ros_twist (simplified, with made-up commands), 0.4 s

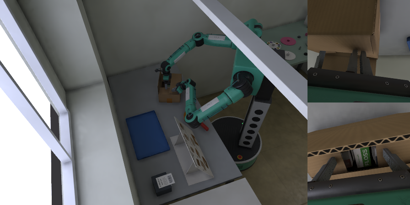R 692 -17 116, 0 0 -100, 17 -98 0, 110. L 609 67 132, 74 -14 -66, 18 98 0, 7. Base. Camera 211 1464 1635, 26 -61 -75, -95 -30 -8

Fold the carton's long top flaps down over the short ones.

right_twist: {linear: {x: 0.000, y: -0.001, z: 0.000}, angular: {x: 0.00, y: 0.00, z: 0.00}}
right_gripper: {position: 0.110}
left_twist: {linear: {x: 0.003, y: 0.005, z: -0.008}, angular: {x: 0.02, y: 0.09, z: 0.00}}
left_gripper: {position: 0.009}
cmd_vel: {linear: {x: 0.000, y: 0.000}, angular: {z: 0.000}}
